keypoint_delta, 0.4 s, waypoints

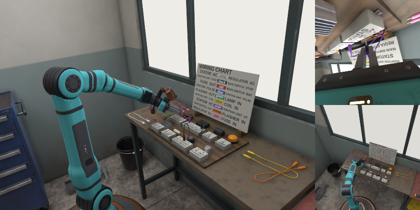R 69 577 1239, 85 52 -6, 8 0 100, 9. Base. Camera 658, -4 39 92, 100 10 0

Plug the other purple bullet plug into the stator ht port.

R499521500499502508498502490
